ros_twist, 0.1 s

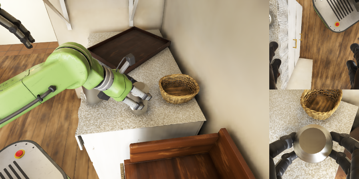R 507 -334 688, 65 -21 -73, -30 -95 0, 53, tips 19 -36 146, 18 34 146, -18 32 146, -18 -35 146. L 318 19 824, 0 -4 -100, -78 63 -3, 126, tips 18 74 147, 18 -74 147, -18 -74 147, -18 74 147. Camera 206 -550 1076, 56 43 -71, 61 -80 0

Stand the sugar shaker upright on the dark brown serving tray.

right_twist: {linear: {x: 0.008, y: 0.008, z: 0.054}, angular: {x: 0.01, y: 0.02, z: 0.09}}
right_gripper: {position: 0.038}
right_thumb: {thumb_x: 0.000, thumb_y: 0.000, thumb_z: 0.000}
right_index: {index_x: 0.000, index_y: 0.000, index_z: 0.000}
right_middle: {middle_x: 0.000, middle_y: 0.000, middle_z: 0.000}
right_ring: {ring_x: 0.000, ring_y: 0.000, ring_z: 0.000}
left_twist: {linear: {x: 0.000, y: 0.000, z: 0.000}, angular: {x: 0.00, y: 0.00, z: 0.00}}
left_gripper: {position: 0.126}
left_thumb: {thumb_x: 0.000, thumb_y: 0.000, thumb_z: 0.000}
left_index: {index_x: 0.000, index_y: 0.000, index_z: 0.000}
left_middle: {middle_x: 0.000, middle_y: 0.000, middle_z: 0.000}
left_ring: {ring_x: 0.000, ring_y: 0.000, ring_z: 0.000}
